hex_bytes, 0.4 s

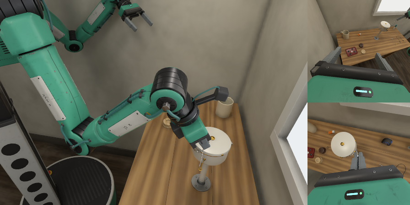R 136 402 363, 50 86 10, 19 0 -98, 2. L -52 282 1011, 65 56 -51, -61 -1 -79, 110. Camera 726, 0 60 80, 100 0 0

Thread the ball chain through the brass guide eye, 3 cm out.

81C820808800800800F5D800800800800800800000
